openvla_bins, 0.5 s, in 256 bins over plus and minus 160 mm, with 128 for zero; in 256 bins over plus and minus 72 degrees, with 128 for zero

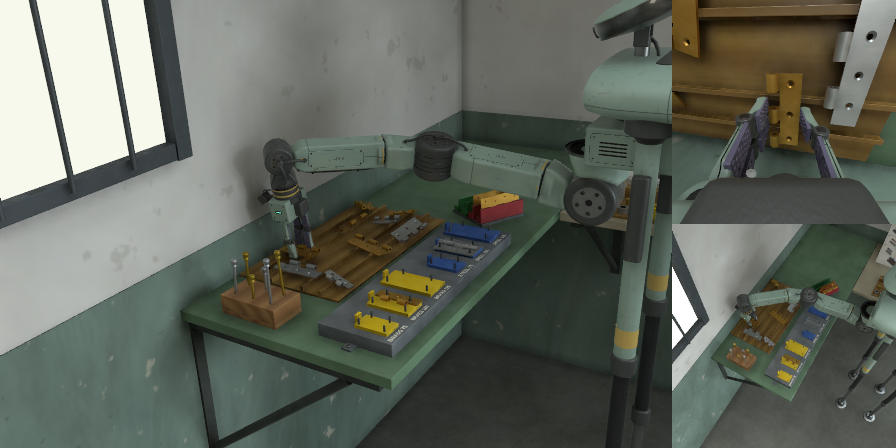R -93 54 1788, 16 85 51, -52 51 -68, 39. Base. Camera 768, -6 -92 -38

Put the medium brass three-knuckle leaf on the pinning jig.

158 123 73 128 128 128 62 128 128 128
